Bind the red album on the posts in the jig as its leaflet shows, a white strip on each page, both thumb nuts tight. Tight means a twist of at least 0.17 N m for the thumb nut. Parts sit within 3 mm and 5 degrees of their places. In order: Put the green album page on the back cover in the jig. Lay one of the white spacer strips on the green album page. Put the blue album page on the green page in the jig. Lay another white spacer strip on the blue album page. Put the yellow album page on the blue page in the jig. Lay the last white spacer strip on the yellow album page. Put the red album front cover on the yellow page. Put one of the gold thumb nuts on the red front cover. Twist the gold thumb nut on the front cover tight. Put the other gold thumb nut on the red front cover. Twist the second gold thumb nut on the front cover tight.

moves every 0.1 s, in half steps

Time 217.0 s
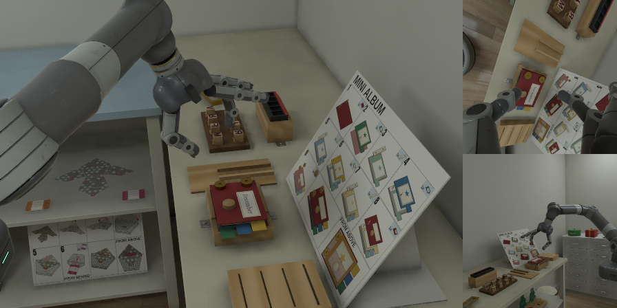C531 R484639502537591521578458546070t500452674i530625657m500546676r470625657e430584394

hold
hold
hold
hold
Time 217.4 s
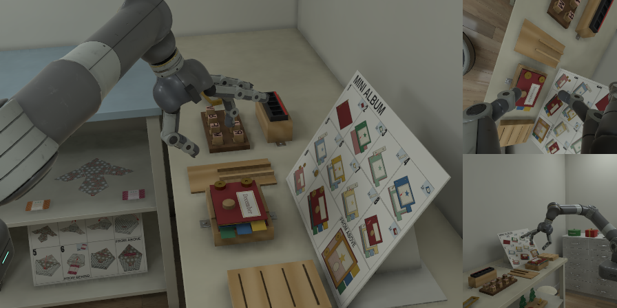C531 R484639502537591521578458546070t500452674i530625657m500546676r470625657e430584394

done
